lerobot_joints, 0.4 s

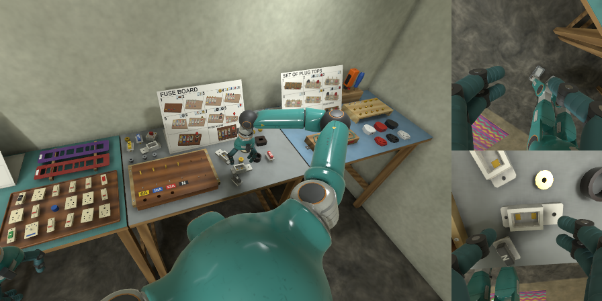R joints 79 81 -78 108 -88 75 -32, 426 -332 75, 0 0 -100, -24 -97 0, 70, tips 0 -44 145, 12 43 147, -12 43 147. L joints 77 116 -73 124 -74 78 -32, 299 441 175, 1 0 -100, 54 -84 0, 49, tips 0 34 146, 12 -33 147, -12 -33 147. Torso joints 484. Base. Camera -90 142 856, 56 -41 -72, -54 -84 6
{"right_j1.pos": 78.5, "right_j2.pos": 81.1, "right_j3.pos": -78.4, "right_j4.pos": 108.1, "right_j5.pos": -87.5, "right_j6.pos": 75.2, "right_j7.pos": -31.9, "right_grip.pos": 55, "right_thumb_x.pos": 0.0, "right_thumb_y.pos": -43.9, "right_thumb_z.pos": 145.5, "right_index_x.pos": 11.5, "right_index_y.pos": 42.7, "right_index_z.pos": 146.8, "right_middle_x.pos": -11.5, "right_middle_y.pos": 42.7, "right_middle_z.pos": 146.8, "left_j1.pos": 77.2, "left_j2.pos": 116.3, "left_j3.pos": -72.6, "left_j4.pos": 124.2, "left_j5.pos": -73.9, "left_j6.pos": 77.9, "left_j7.pos": -31.7, "left_grip.pos": 39, "left_thumb_x.pos": 0.0, "left_thumb_y.pos": 33.5, "left_thumb_z.pos": 145.9, "left_index_x.pos": 11.5, "left_index_y.pos": -32.7, "left_index_z.pos": 146.8, "left_middle_x.pos": -11.5, "left_middle_y.pos": -32.7, "left_middle_z.pos": 146.8, "t1.pos": 483.6, "forward.pos": 0.0, "left.pos": 0.0, "turn_left.pos": 0.0}

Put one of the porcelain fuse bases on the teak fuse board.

{"right_j1.pos": 78.1, "right_j2.pos": 80.9, "right_j3.pos": -78.6, "right_j4.pos": 108.0, "right_j5.pos": -87.9, "right_j6.pos": 74.8, "right_j7.pos": -32.4, "right_grip.pos": 55, "right_thumb_x.pos": 0.0, "right_thumb_y.pos": -44.1, "right_thumb_z.pos": 145.2, "right_index_x.pos": 11.5, "right_index_y.pos": 43.1, "right_index_z.pos": 146.8, "right_middle_x.pos": -11.5, "right_middle_y.pos": 43.1, "right_middle_z.pos": 146.8, "left_j1.pos": 77.0, "left_j2.pos": 116.5, "left_j3.pos": -72.8, "left_j4.pos": 124.3, "left_j5.pos": -74.1, "left_j6.pos": 77.7, "left_j7.pos": -31.8, "left_grip.pos": 39, "left_thumb_x.pos": 0.0, "left_thumb_y.pos": 33.9, "left_thumb_z.pos": 145.9, "left_index_x.pos": 11.5, "left_index_y.pos": -32.6, "left_index_z.pos": 147.1, "left_middle_x.pos": -11.5, "left_middle_y.pos": -32.6, "left_middle_z.pos": 147.1, "t1.pos": 483.6, "forward.pos": 0.0, "left.pos": 0.0, "turn_left.pos": 0.0}
